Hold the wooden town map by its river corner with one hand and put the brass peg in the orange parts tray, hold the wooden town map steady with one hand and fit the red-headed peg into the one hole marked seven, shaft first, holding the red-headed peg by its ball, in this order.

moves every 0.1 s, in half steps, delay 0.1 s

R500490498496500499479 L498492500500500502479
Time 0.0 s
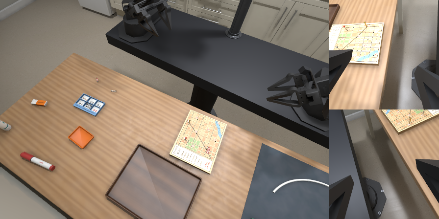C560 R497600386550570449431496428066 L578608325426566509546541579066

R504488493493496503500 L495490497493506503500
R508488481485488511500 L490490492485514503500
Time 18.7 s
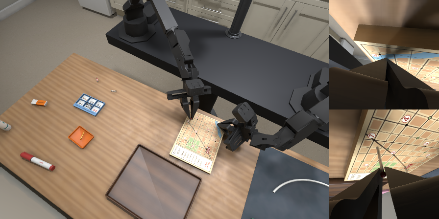C560 R519640317511573433599495510004 L549649319447567552428498431000

R501472496
R500470498
hold
R503470497
hold
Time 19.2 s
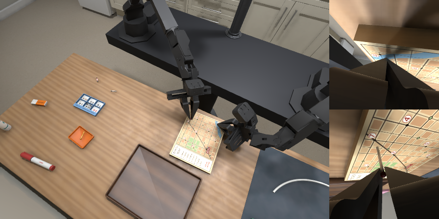C560 R519640317511573433599495510004 L549649319447567552428498431000

hold
R499480496496500499500
R499492496498500500500
R501494496
R504496499
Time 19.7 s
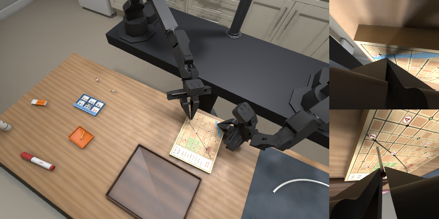C560 R519640317511573433599495511004 L549649319447567552428498431000

R503496497
R499494496498500500500
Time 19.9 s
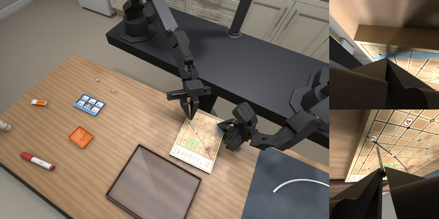C560 R519641317510574433599495510004 L549649319447567552428498431000

R503496497
R507496497498498500500
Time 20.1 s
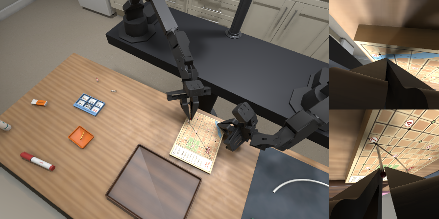C560 R519641317510574433599495510004 L549649319447567552428498431000

R505494497
R503492497
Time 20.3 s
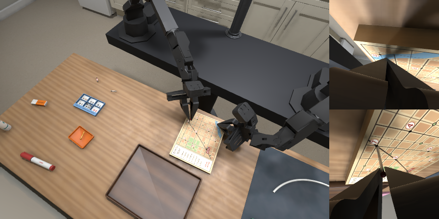C560 R518642317510574434599495510004 L549649319447567552428498431000

hold
hold
R502488498498500500500
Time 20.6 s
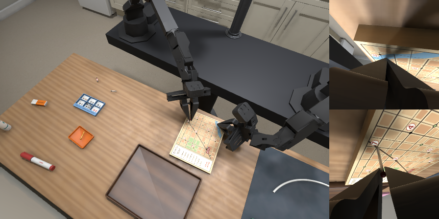C560 R519642317510574434599496511004 L549649319447567552428498431000

R502486500500500500500
R500488498
R499490496498500500500
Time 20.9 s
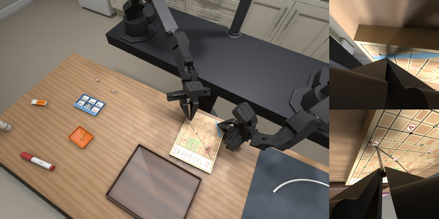C560 R518642317510574434599496511004 L549649319447567552428498431000

R501494496498502500500
R502500498500502500500
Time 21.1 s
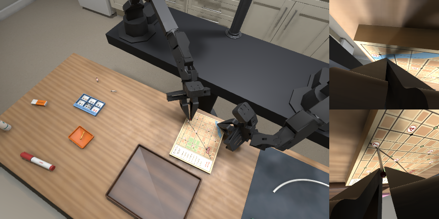C560 R518643318510575434599496511004 L549649319447567552428498431000

R501502496500500500500
R501500494
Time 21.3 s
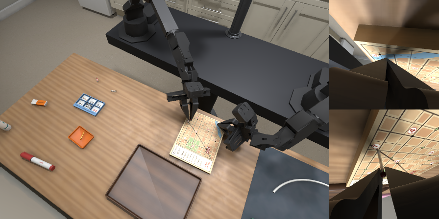C560 R518644318510575434599496510004 L549649319447567552428498431000

R501498496
R502496498
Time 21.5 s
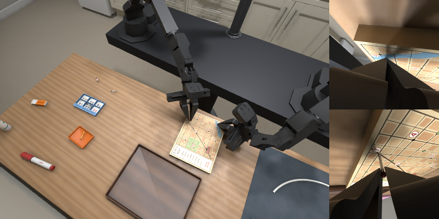C560 R518644318510575435599496510004 L549649319447567552428498431000

hold
R501494496
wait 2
R500458490491500496500
R501434488487500493500
R502456492491500496500
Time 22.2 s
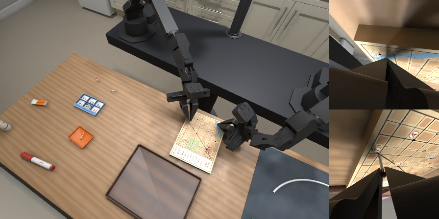C560 R518644318510575435599496510004 L549649319447567552428498431000

R501482496496500499500
R501490496
R500490492497500497500
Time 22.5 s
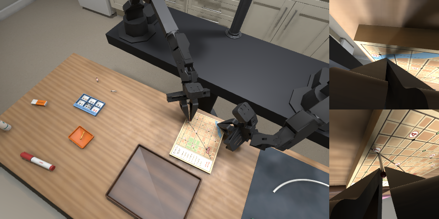C560 R518644318510575434599496510004 L549649319447567552428498431000

R499494494
R501496496498498500500
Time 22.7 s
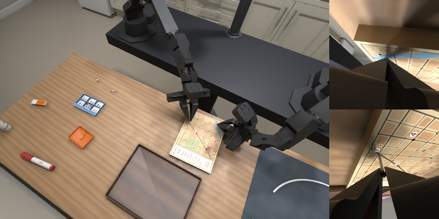C560 R518644318510575434599496510004 L549649319447567552428498431000

hold
R499494496
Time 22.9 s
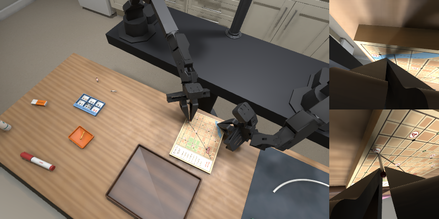C560 R518644318510575434599496510004 L549649319447567552428498431000

R499492494
hold
hold
